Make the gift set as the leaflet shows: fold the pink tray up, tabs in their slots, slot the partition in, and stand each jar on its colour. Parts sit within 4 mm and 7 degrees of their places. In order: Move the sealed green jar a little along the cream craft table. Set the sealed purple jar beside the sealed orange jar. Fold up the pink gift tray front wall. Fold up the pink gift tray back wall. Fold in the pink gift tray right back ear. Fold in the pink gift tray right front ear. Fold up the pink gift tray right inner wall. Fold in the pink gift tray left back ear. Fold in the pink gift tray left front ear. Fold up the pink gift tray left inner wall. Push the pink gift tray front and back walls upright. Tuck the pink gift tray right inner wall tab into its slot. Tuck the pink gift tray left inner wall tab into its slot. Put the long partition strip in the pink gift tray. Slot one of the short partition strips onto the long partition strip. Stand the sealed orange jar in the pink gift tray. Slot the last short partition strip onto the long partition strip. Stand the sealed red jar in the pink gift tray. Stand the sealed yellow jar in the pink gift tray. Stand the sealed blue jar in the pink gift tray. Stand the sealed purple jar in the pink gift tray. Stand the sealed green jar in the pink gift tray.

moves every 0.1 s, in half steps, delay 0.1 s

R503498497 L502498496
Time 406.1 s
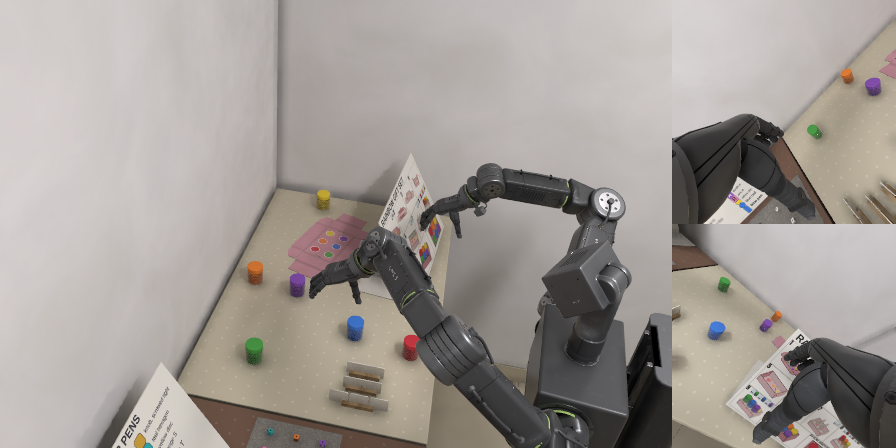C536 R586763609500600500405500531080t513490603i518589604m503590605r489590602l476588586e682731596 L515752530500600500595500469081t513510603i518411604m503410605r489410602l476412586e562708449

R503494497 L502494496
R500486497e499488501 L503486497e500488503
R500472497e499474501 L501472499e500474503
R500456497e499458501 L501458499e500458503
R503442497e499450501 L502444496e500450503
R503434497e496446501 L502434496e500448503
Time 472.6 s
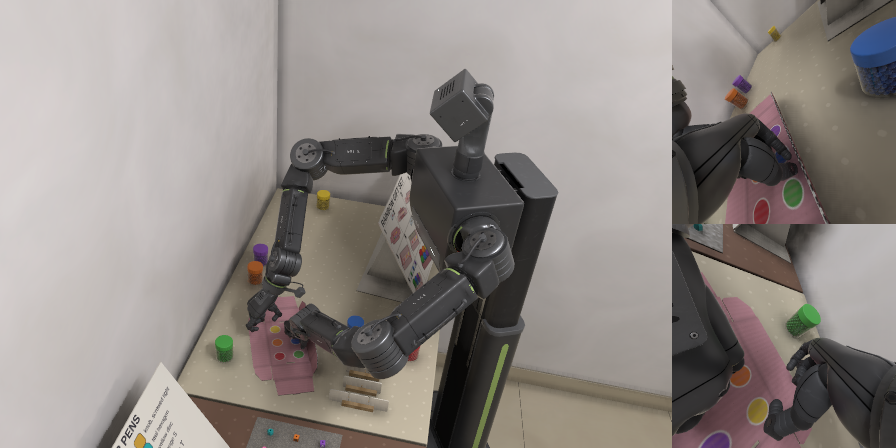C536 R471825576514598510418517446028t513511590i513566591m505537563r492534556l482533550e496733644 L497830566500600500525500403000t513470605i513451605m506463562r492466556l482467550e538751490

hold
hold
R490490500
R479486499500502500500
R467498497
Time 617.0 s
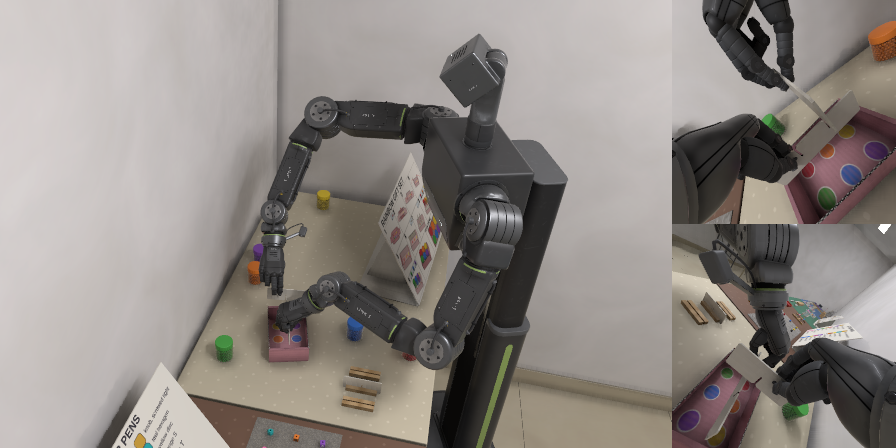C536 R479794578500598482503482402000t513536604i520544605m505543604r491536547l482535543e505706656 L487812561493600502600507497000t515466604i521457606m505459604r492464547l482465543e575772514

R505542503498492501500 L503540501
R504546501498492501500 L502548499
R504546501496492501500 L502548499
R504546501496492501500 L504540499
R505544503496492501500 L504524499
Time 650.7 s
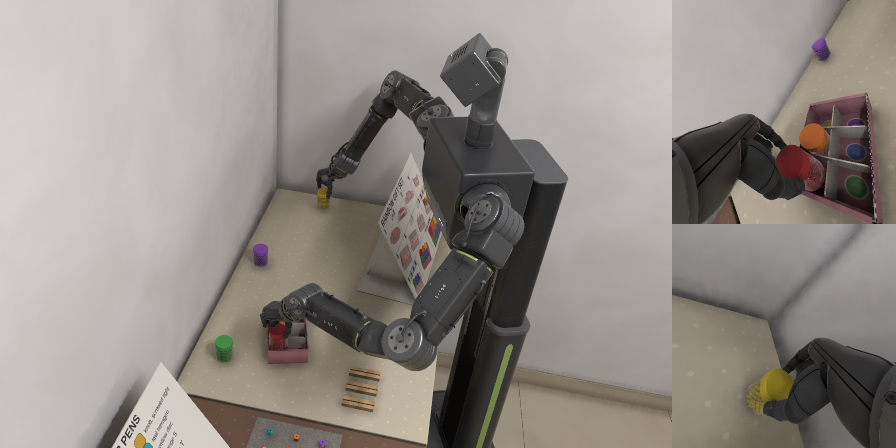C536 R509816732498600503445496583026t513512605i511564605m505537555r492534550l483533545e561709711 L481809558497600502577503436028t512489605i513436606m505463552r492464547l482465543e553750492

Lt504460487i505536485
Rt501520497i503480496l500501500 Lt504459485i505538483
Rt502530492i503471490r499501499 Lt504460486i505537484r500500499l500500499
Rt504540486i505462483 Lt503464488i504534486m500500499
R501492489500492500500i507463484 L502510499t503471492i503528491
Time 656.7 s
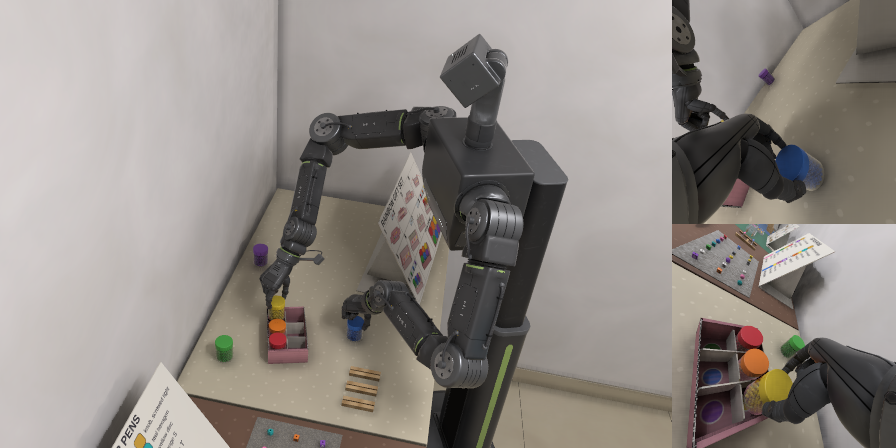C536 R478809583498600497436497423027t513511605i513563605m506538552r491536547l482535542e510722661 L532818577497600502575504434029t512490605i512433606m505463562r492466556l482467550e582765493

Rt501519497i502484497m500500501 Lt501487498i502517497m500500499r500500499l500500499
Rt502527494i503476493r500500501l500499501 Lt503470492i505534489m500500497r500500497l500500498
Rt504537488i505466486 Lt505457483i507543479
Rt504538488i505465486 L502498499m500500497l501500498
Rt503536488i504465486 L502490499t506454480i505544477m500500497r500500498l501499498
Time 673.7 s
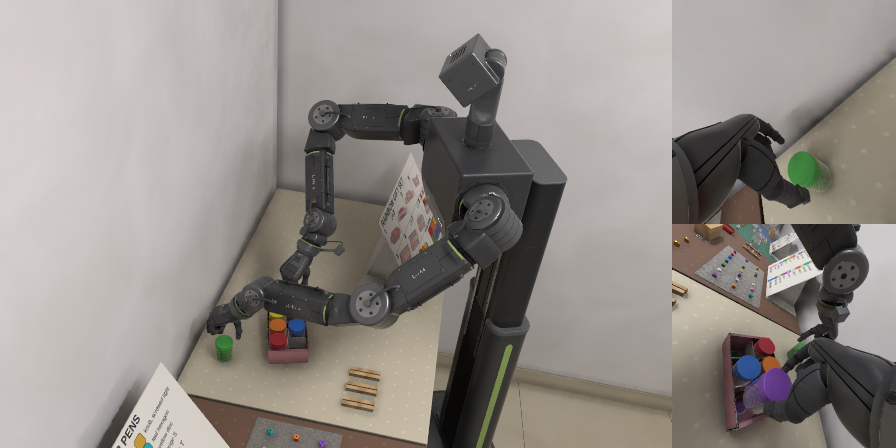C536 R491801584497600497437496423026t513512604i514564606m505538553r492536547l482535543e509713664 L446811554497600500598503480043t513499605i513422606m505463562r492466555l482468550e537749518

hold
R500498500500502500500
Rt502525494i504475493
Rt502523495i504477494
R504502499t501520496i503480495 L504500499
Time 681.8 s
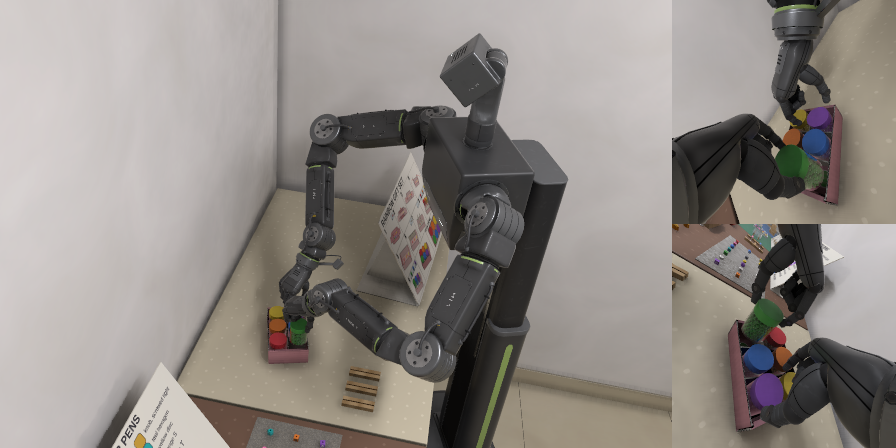C536 R491813584498600497436496423035t513507605i512572606m505537562r492534555l482533550e510722662 L494805559497600502577504436027t513488604i512436605m505462553r492464547l482465543e563753487

L502518499
L502516499t502470492i502528491
L502512499t503469491i503529490
L502508499t503470492
Lt503472493i504527492
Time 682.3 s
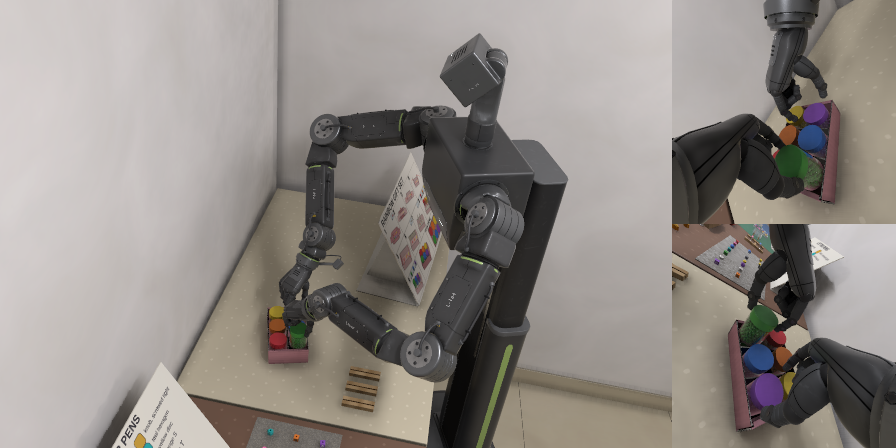C536 R491813584498600497436496423035t513507605i512572606m505537562r492534555l482533550e510722662 L494809559497600502577504436026t512488604i515436606m505462553r492464547l482465543e563754488

hold
hold
Lt503474494i504525493
Lt502476495i504522494
R503492503t499496500i500504500 L501502502t501479496i503519496
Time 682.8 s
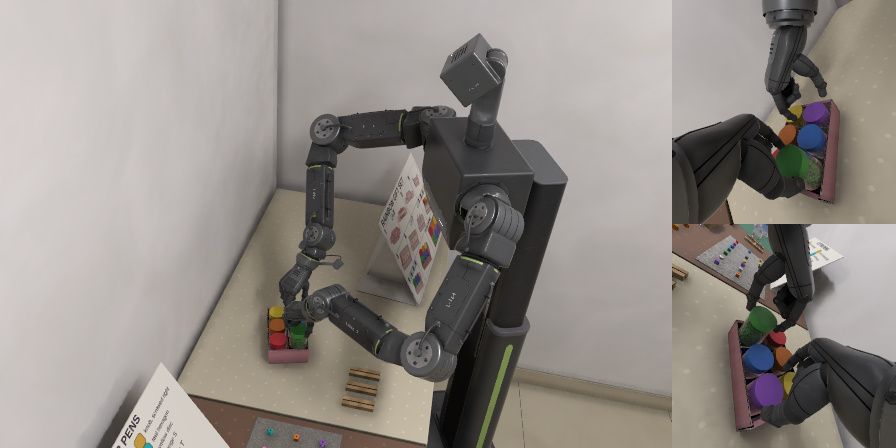C536 R491813584498600497436496423035t513507605i512572606m505537562r492534555l482533550e510722662 L494809559497600502577504436026t513488605i512436605m505462553r492464547l482465543e563755488

R511466515t499490500i500509500 L501520502t501480496
R520438531t500486499i501514499 L501540502t501479496i503520495
R535424552t500487498i501512498 L501548504t501478496i503521495
R543428566 L501544504t500483497i502517496
R548440573t500496499 L503528501t500494499i499506499
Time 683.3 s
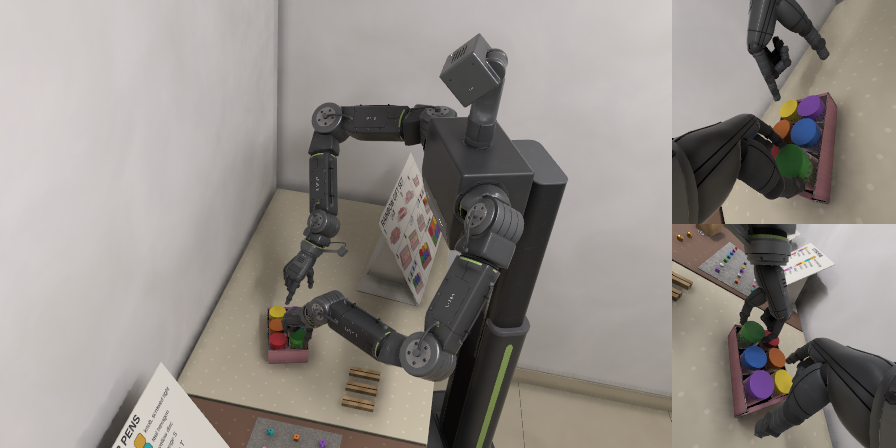C536 R495802591497600497436496423058t513491603i513587605m505537562r492534555l482533550e513715672 L494816559497600502577504436027t513488605i513436605m505462553r492464547l482465543e564757491

R547450569e548476581 Lt501500500i499499500
R534468548e540488563 Lt501501500i500499500
Re523496533 Lt500502500i500498500
Lt500502500i500498500
L500492500t500505500i500495500m500500501r500501501l500500501
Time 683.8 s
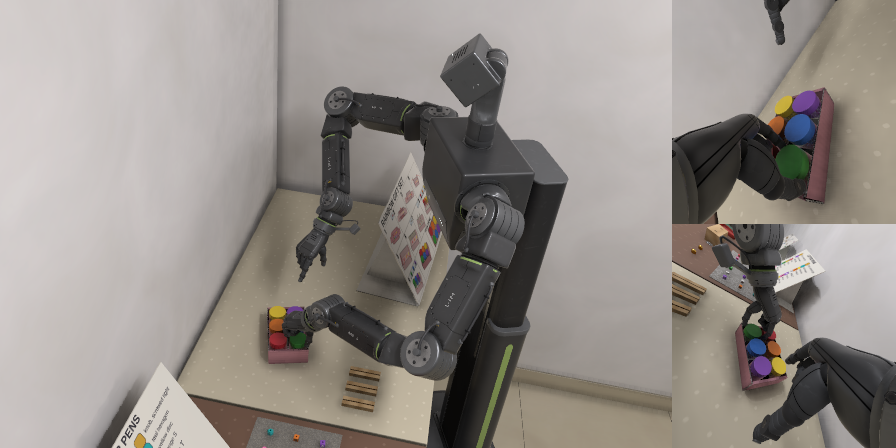C536 R501795600497600497436496423059t512490603i513586605m505537562r492534555l482533550e519712683 L494818559497600502577504436031t513491604i512433605m505462553r492464547l482465543e564757491

L502476499t500504500i501495500m500501505
R502498499 L504456499t500501500i501497500m500502506r500500504l500501503
L515434487t499504500i500494500m500501506r500501504l501503504
L526420475t500509500i500489500m500500505r500501506l501502505
L541418458t500514499i500485499
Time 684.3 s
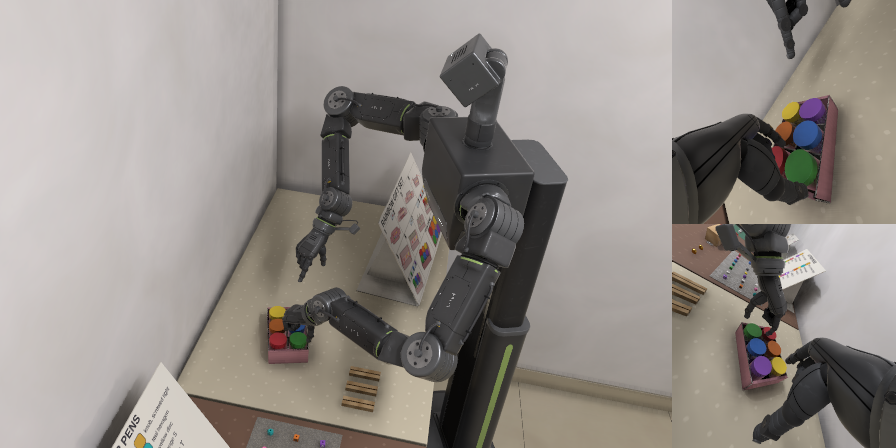C536 R501795600498600497436496423059t512490603i513586605m505537562r492534555l482533550e520711683 L495808558497600502577504436042t513498605i512423606m505464560r492466552l482468547e565754487

L552426446t500513498i500488498r500500503l500500502
L557440441t500508499m500500501r500500502l500500501
L554452444l500500501
L538468461
L523482478
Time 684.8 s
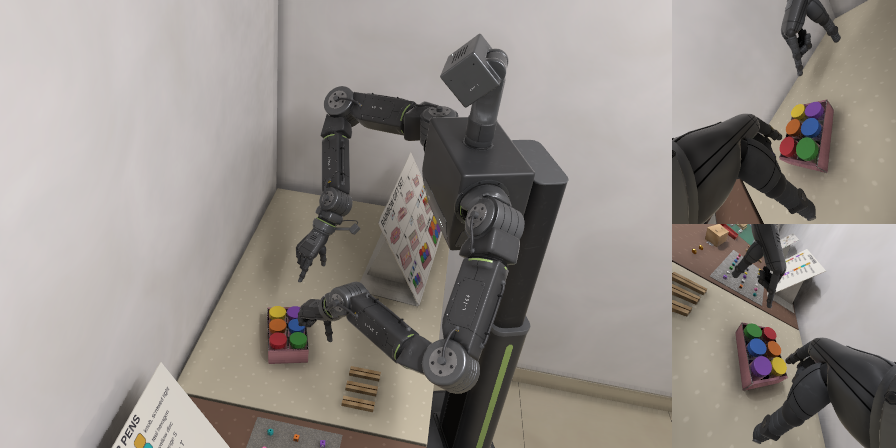C536 R501795600498600497436496423059t512490603i513587605m505537562r492534555l482533550e520711683 L505797547496600502577504436060t513511603i512414605m505464562r492466555l482468550e572747476

hold
hold
L502500499
hold
hold
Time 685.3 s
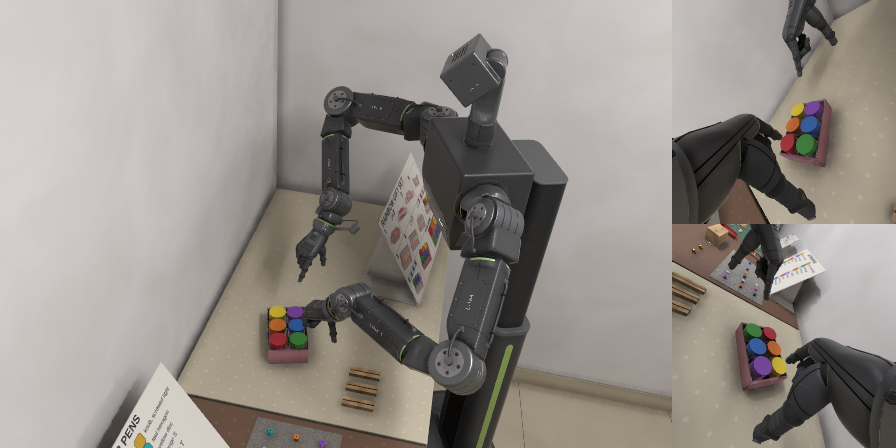C536 R501795600498600497436496423059t512490603i513587605m505537562r492534555l482533550e519711683 L506795546497600502577504436059t513511603i512414605m505464562r492466555l482468550e574745473

L502498499
hold
hold
hold
hold
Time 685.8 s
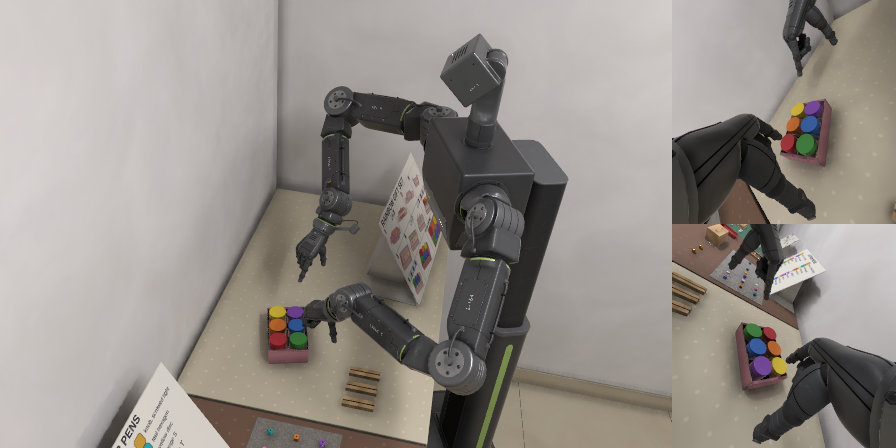C536 R501795600498600497436496423060t512490603i513587604m505537562r492534555l482533550e519711683 L506795546497600502577504436059t513511603i512414605m505464562r492466555l482468550e574745473

hold
hold
hold
hold
hold
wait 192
done
